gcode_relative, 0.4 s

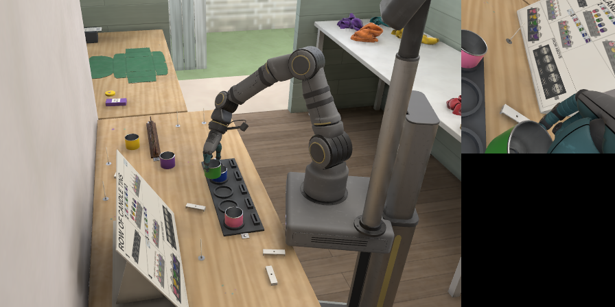R 428 -68 112, 1 0 -100, 45 89 0, 35, tips 13 5 105, 13 67 105, 5 38 52. Base. Camera 240 1217 971, 8 -84 -53, -99 -10 1

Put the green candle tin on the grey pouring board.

G91 G1 X-15.8 Y4.3 Z-42.6 A0.0 B0.0 C0.0 S20.0
